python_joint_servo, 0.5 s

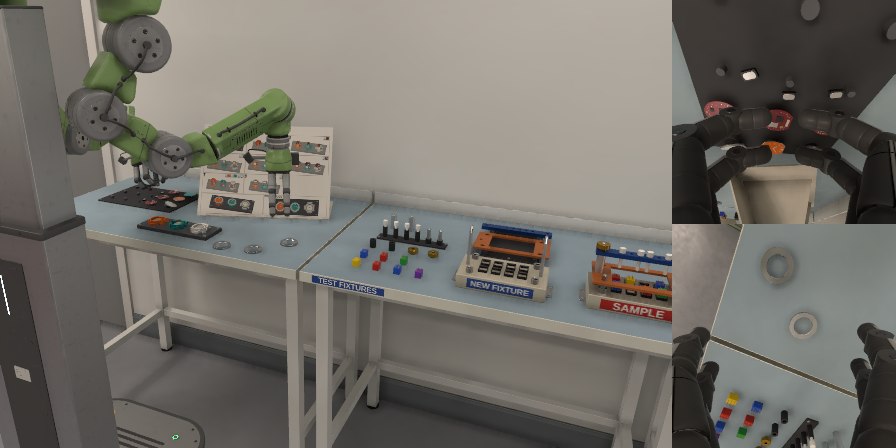R joints 30 -36 77 71 122 145 64, 373 -367 135, 0 0 -100, 89 46 0, 126, tips 18 -74 147, 18 74 147, -18 74 147, -18 -74 147. L joints 13 19 19 60 160 122 -42, 576 216 47, 6 -37 -93, 99 17 0, 20, tips 18 18 130, 18 -17 130, -18 -18 130, -18 18 130. Torso joints 761. Base. Camera -878 -1041 612, 87 35 -36, 38 -92 1
right.servo_j([0.528, -0.631, 1.346, 1.235, 2.129, 2.536, 1.118])
right.gripper.move(0.126)
right.move_thumb(0.018, -0.074, 0.147)
right.move_index(0.018, 0.074, 0.147)
right.move_middle(-0.018, 0.074, 0.147)
right.move_ring(-0.018, -0.074, 0.147)
left.servo_j([0.229, 0.323, 0.335, 1.046, 2.795, 2.130, -0.740])
left.gripper.move(0.020)
left.move_thumb(0.018, 0.018, 0.130)
left.move_index(0.018, -0.017, 0.130)
left.move_middle(-0.018, -0.018, 0.130)
left.move_ring(-0.018, 0.018, 0.130)
torso.move(0.761)
base.move(0.000, 0.000, 0.000)

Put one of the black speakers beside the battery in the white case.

left.servo_j([0.170, 0.185, 0.446, 1.178, 2.488, 2.246, -0.594])
left.move_index(0.018, -0.018, 0.130)
left.move_ring(-0.018, 0.018, 0.131)
